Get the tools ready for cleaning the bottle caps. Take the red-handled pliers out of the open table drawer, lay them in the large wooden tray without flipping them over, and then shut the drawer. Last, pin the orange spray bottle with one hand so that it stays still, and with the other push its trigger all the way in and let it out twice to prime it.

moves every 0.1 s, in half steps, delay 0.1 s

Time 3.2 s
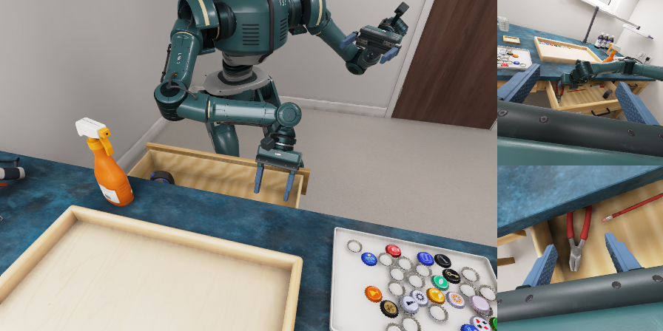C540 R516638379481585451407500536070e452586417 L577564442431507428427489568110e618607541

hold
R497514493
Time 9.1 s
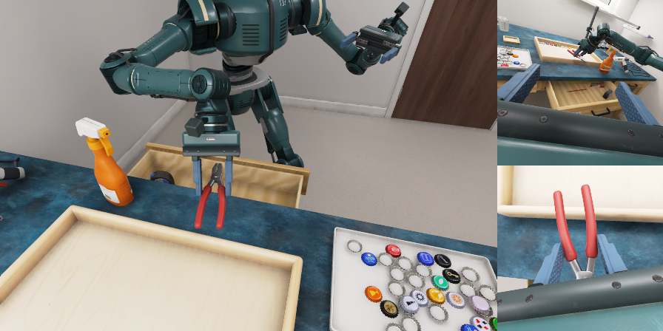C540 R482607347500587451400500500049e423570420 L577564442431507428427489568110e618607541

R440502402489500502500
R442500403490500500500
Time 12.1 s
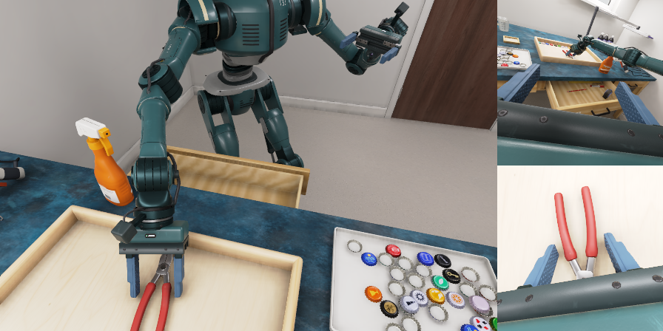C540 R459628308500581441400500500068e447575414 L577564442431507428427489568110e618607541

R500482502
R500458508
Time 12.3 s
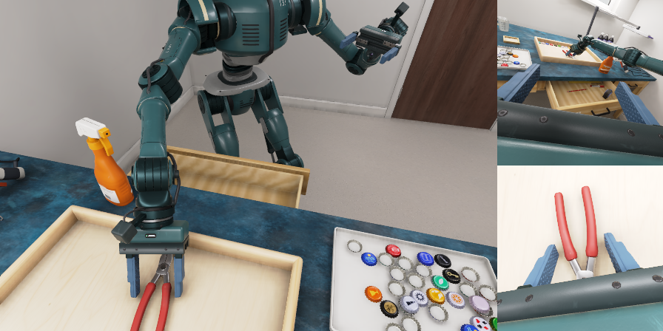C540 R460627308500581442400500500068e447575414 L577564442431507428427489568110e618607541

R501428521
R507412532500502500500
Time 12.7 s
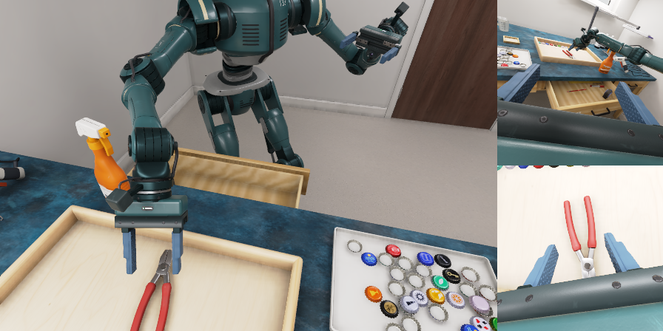C540 R461612313499581441400500501068e436571415 L577564442431507428427489568110e618607541

R543484592500506500500
R549500597500506500500e447498527
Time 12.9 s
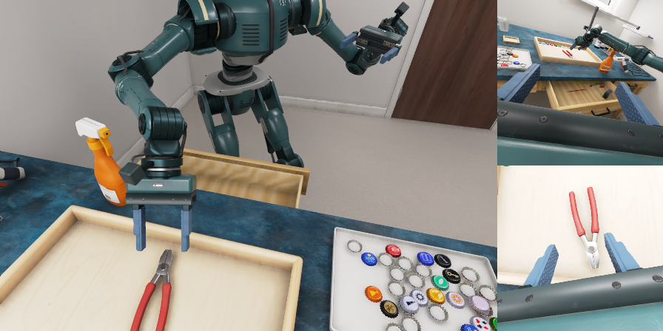C540 R466609324498581441400500503068e425570420 L577564442431507428427489568110e618607541

R553510600502506500500e460496522
R553512602502508498500
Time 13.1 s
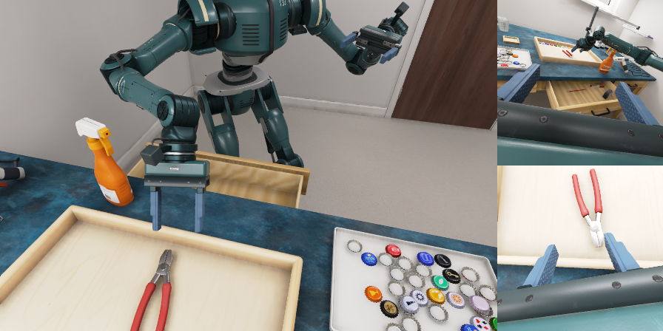C540 R470609332497581441400500505068e423570421 L577564442431507428427489568110e618607541

R553512600502508498500
R553512600502508500500
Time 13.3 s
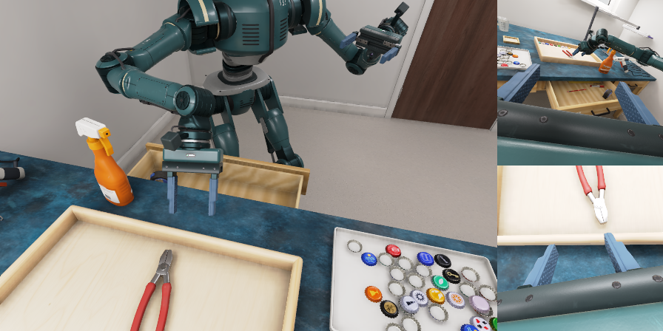C540 R476611346495581441400500508068e418570423 L577564442431507428427489568110e618607541

R555512601502506500500
R554514603502506500500
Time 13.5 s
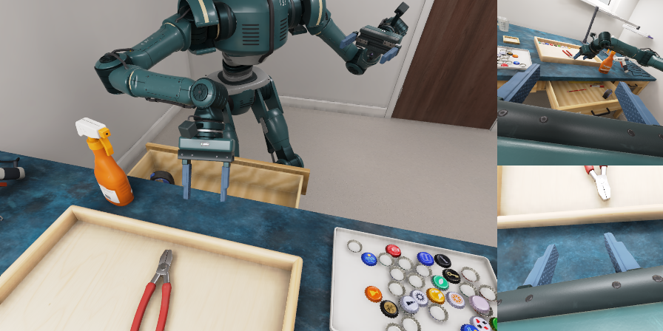C540 R480611354494581442401500510068e418571424 L577564442431507428427489568110e618607541

R553514598502506500500
R555516601500508498500
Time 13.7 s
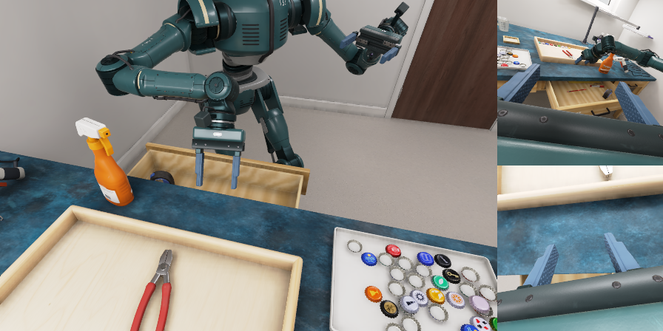C540 R485613364493581442401500512068e418572424 L577564442431507428427489568110e618607541

R553520600500508498500
R553524598502506500500
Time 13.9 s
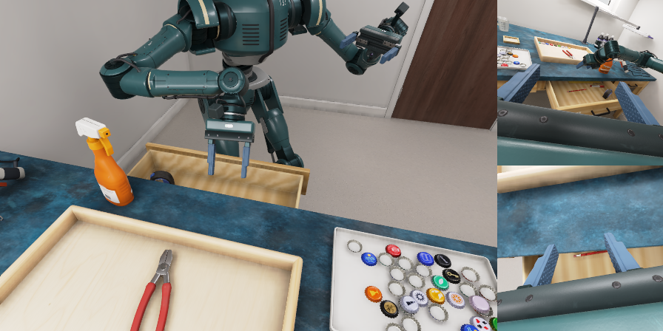C540 R491615378492581442401501516068e422575422 L577564442431507428427489568110e618607541

R553526598502506500500e552526481
R553528598502506500500e558518478
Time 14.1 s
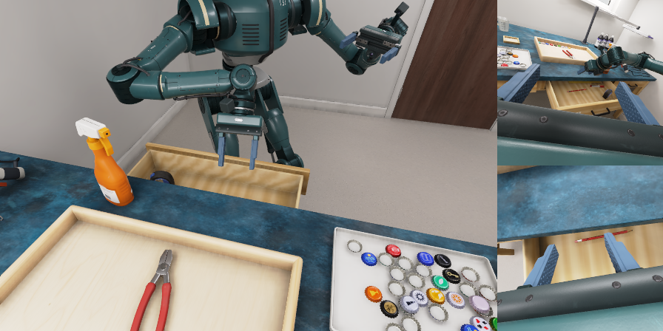C540 R495617385490581443401500517068e424576421 L577564442431507428427489568110e618607541

R551528598502506500500e565504474
R553532598502506500500e577492470
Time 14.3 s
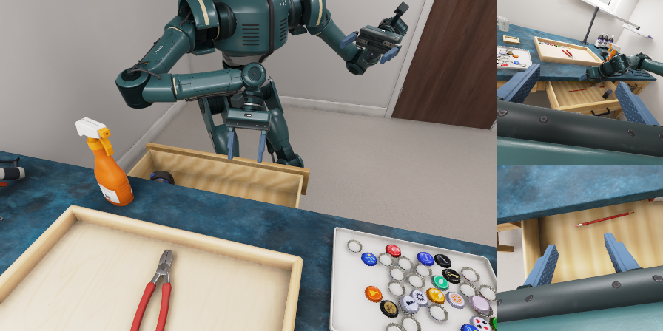C540 R502620398489582443402500520068e433579418 L577564442431507428427489568110e618607541

R553534598500506500500e589488471
R552534596500506498500e598490477
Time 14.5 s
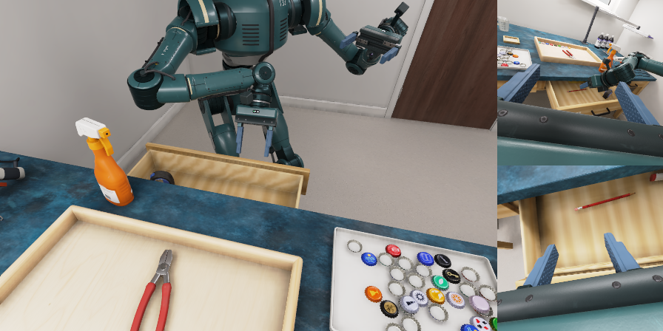C540 R506623406488582444402500521068e438578416 L577564442431507428427489568110e618607541

R550540594502506498500e603490482
R546550586502506500500e609494492
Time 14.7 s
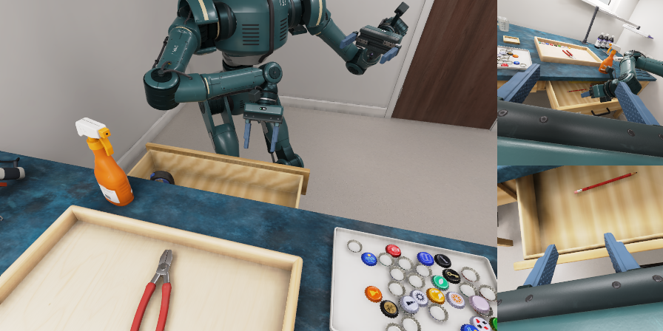C540 R511626416487582444403501523068e448577414 L577564442431507428427489568110e618607541

R533570563e589494498
R520590537e561506504
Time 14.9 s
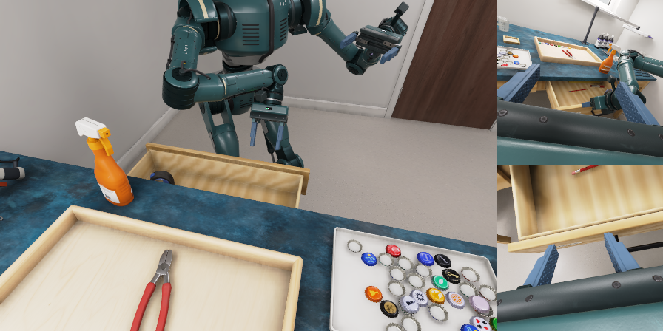C540 R515632425485581444403500525068e459576413 L577564442431507428427489568110e618607541

R506594510502502498500e527522508
R499582494
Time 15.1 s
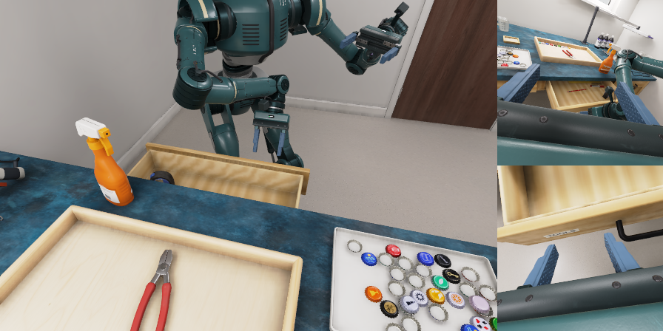C540 R516642428485581444403500526068e466576414 L577564442431507428427489568110e618607541

R494554482
R493524476
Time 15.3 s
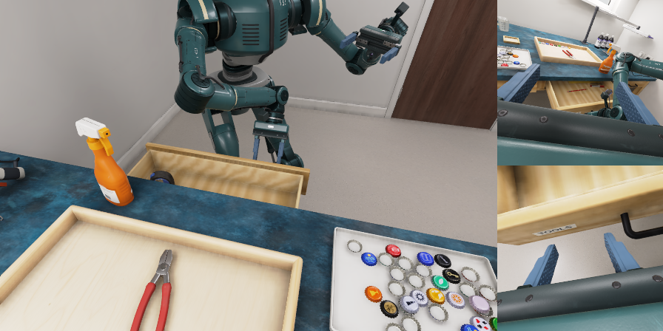C540 R516650427485582445404500527068e467580415 L577564442431507428427489568110e618607541

R496506483
hold
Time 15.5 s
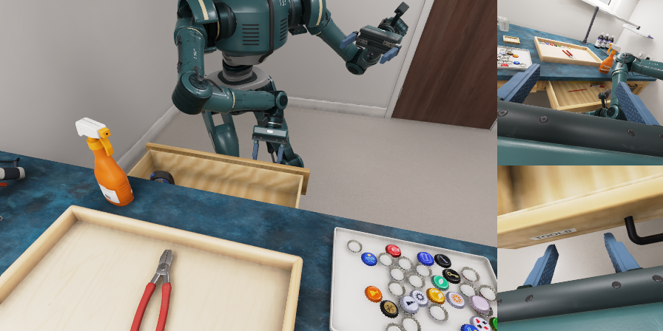C540 R515652424485582445404500526068e465580415 L577564442431507428427489568110e618607541

hold
R500498500
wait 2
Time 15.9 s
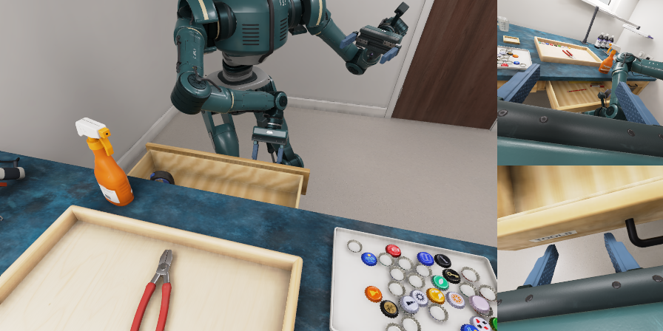C540 R515652424485582445404500526068e465580415 L577564442431507428427489568110e618607541

R497500487
R492500473
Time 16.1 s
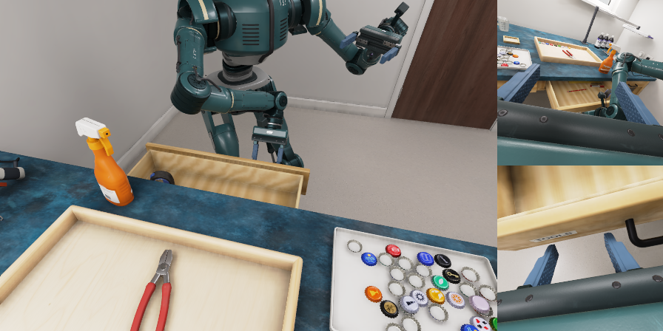C540 R515652424485582445404500526068e465580415 L577564442431507428427489568110e618607541

R487500458498500502500
R484500445493500503500
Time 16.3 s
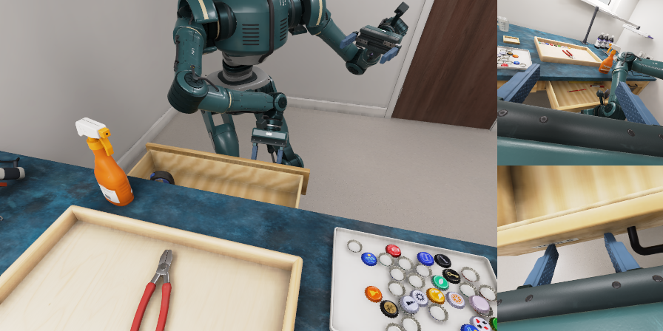C540 R514652419485582445403500526068e462579414 L577564442431507428427489568110e618607541

R478500427489500504500
R475500414485500503500
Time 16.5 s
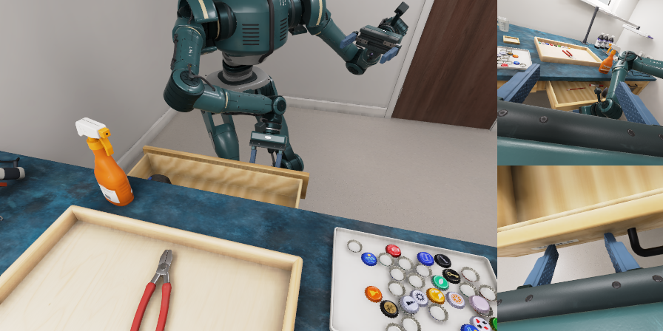C540 R513652415484581443403500526068e461578414 L577564442431507428427489568110e618607541

R472500409483500504500
R472498409482500506500e482480496
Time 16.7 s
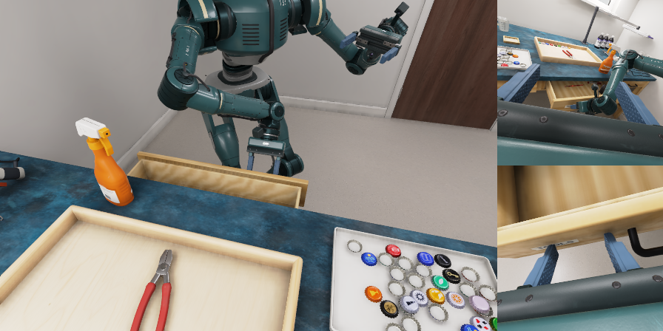C540 R510652406484577439403500526068e457577413 L577564442431507428427489568110e618607541

R473498412485500505500
R473498412485500505500
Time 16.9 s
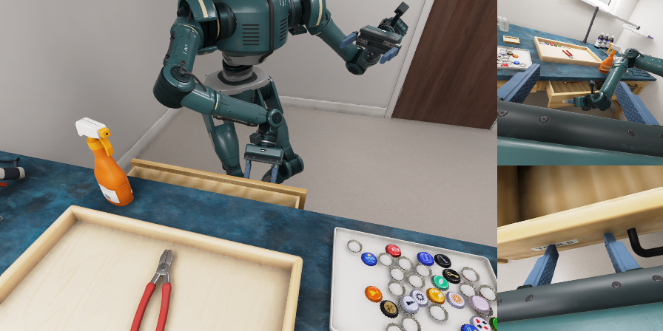C540 R508652397482573434403500526068e455575413 L577564442431507428427489568110e618607541

R473498412485500505500
R473498412485500505500
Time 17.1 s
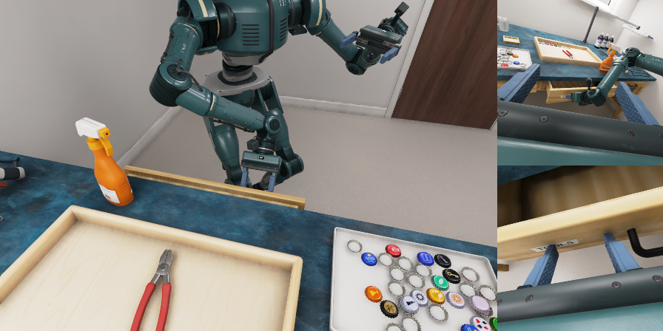C540 R505652388481570431403500526068e453574413 L577564442431507428427489568110e618607541

R476498418485500505500
R479498430487500503500
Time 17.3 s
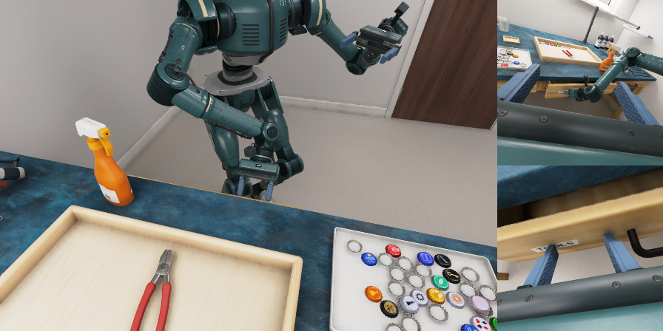C540 R503652379480566427403500526068e452573413 L577564442431507428427489568110e618607541

R484498445491500502500
R489498460
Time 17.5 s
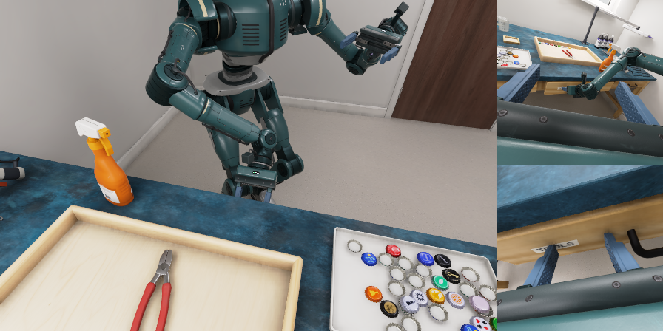C540 R501652372480562425403500526068e451573413 L577564442431507428427489568110e618607541

R493500476
R496500483
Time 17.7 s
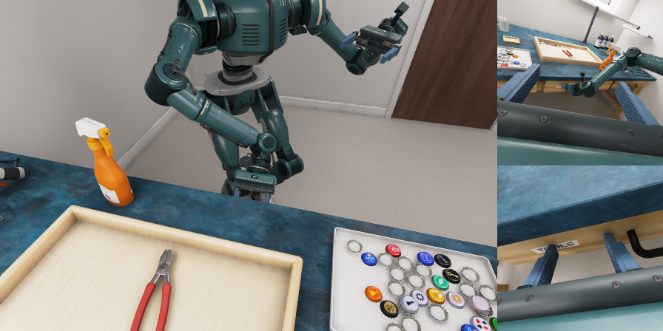C540 R500652368480562424403500526068e450573413 L577564442431507428427489568110e618607541

R497500487
R496500489
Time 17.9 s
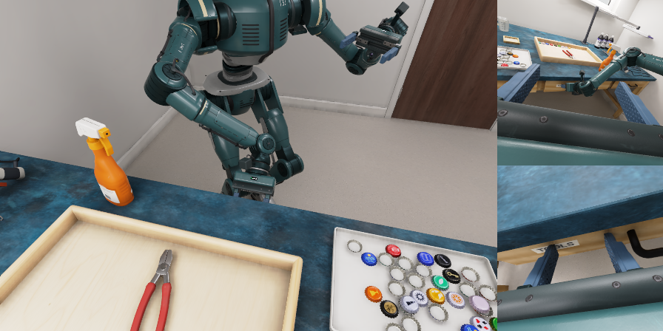C540 R500652367480562424403500526068e450573413 L577564442431507428427489568110e618607541

R497500487e502492498
R495500485
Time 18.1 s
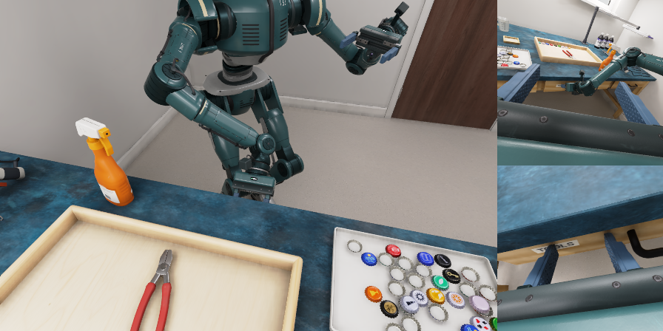C540 R500652367480562424403500526068e450573413 L577564443431507428427489568110e618607541

hold
hold
